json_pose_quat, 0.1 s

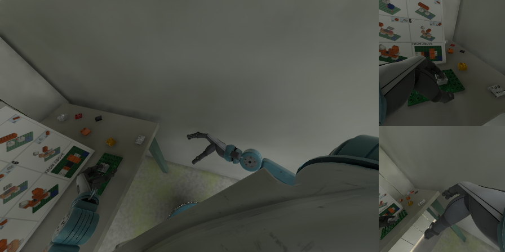R 353 -140 77, 24 91 -34, 96 -27 -5, 96, tips 15 -12 123, 21 106 124, 4 106 125. L 435 209 37, 56 -47 -68, -65 -76 0, 33, tips 16 -13 125, 17 -79 125, 6 -43 74. Base. Camera 149 -32 559, 53 -25 -81, -43 -90 0
{"right": {"position": [0.353, -0.140, 0.077], "rotation": [0.363, -0.660, -0.481, -0.448], "gripper": 0.096, "thumb": [0.015, -0.012, 0.123], "index": [0.021, 0.106, 0.124], "middle": [0.004, 0.106, 0.125]}, "left": {"position": [0.435, 0.209, 0.037], "rotation": [0.138, 0.860, -0.315, 0.377], "gripper": 0.033, "thumb": [0.016, -0.013, 0.125], "index": [0.017, -0.079, 0.125], "middle": [0.006, -0.043, 0.074]}, "base": [0.000, 0.000, 0.000]}

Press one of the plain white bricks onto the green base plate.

{"right": {"position": [0.354, -0.140, 0.077], "rotation": [0.363, -0.661, -0.481, -0.447]}, "left": {"position": [0.432, 0.210, 0.017], "rotation": [0.152, 0.869, -0.309, 0.356], "gripper": 0.034, "index": [0.015, -0.081, 0.126], "middle": [0.006, -0.044, 0.074]}, "base": [0.000, 0.000, -0.001]}
